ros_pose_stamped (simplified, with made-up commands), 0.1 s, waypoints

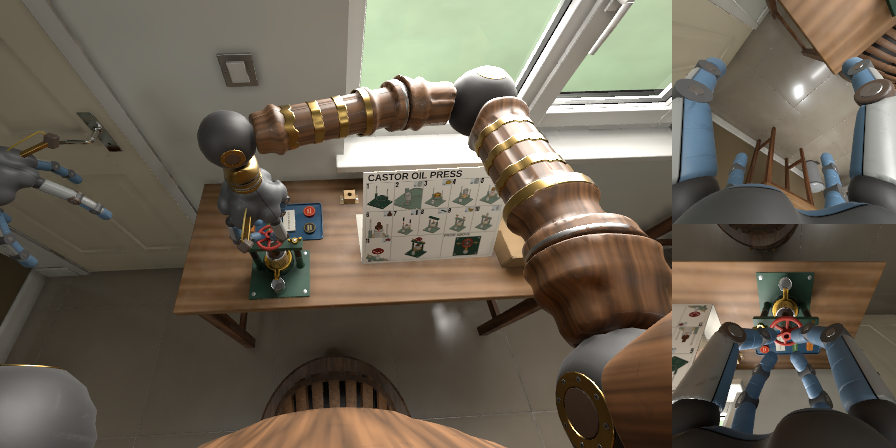R 468 145 279, 8 1 -100, 70 71 7, 36, tips 0 -28 179, 27 0 179, 0 27 179, -28 0 179. L 500 609 315, 0 0 -100, 0 -100 0, 195, tips 0 110 179, 110 0 179, 0 -110 179, -110 0 179. Base. Camera 106 1 855, 53 -3 -84, -5 -100 0
right_pose: {position: {x: 0.4685, y: 0.1448, z: 0.2789}, orientation: {x: 0.382, y: 0.923, z: 0.022, w: 0.035}}
right_gripper: {position: 0.0355}
right_thumb: {thumb_x: 0.0000, thumb_y: -0.0277, thumb_z: 0.1790}
right_index: {index_x: 0.0272, index_y: 0.0001, index_z: 0.1785}
right_middle: {middle_x: 0.0003, middle_y: 0.0275, middle_z: 0.1788}
right_ring: {ring_x: -0.0277, ring_y: -0.0001, ring_z: 0.1785}
left_pose: {position: {x: 0.4999, y: 0.6093, z: 0.3152}, orientation: {x: 1.000, y: 0.000, z: -0.001, w: 0.001}}
left_gripper: {position: 0.1954}
left_thumb: {thumb_x: 0.0000, thumb_y: 0.1098, thumb_z: 0.1788}
left_index: {index_x: 0.1098, index_y: 0.0000, index_z: 0.1788}
left_middle: {middle_x: 0.0000, middle_y: -0.1098, middle_z: 0.1788}
left_ring: {ring_x: -0.1098, ring_y: 0.0000, ring_z: 0.1788}
base: {forward: 0.0000, left: 0.0000, turn_left: 0.000}

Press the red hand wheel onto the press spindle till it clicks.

right_pose: {position: {x: 0.4345, y: 0.1343, z: 0.3065}, orientation: {x: 0.381, y: 0.924, z: 0.018, w: 0.033}}
right_thumb: {thumb_x: 0.0000, thumb_y: -0.0277, thumb_z: 0.1792}
right_index: {index_x: 0.0275, index_y: 0.0001, index_z: 0.1785}
right_middle: {middle_x: 0.0003, middle_y: 0.0269, middle_z: 0.1785}
right_ring: {ring_x: -0.0284, ring_y: -0.0001, ring_z: 0.1787}
left_pose: {position: {x: 0.5004, y: 0.6094, z: 0.3147}, orientation: {x: 1.000, y: 0.000, z: -0.001, w: 0.000}}
base: {forward: 0.0002, left: -0.0006, turn_left: 0.000}
